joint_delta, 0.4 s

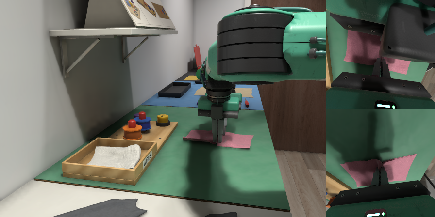R joints 81 49 -92 112 -90 65 155, 532 -142 16, 2 35 -93, -100 5 0, 2. L joints 91 10 -101 92 91 -74 -11, 538 -79 17, 0 -10 -99, -100 5 -1, 3. Torso joints 512. Base. Camera 490 748 313, 24 -94 -24, -97 -24 -2

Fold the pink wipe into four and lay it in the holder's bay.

R500499500498499503500498 L500500500501500500501501 B500500500
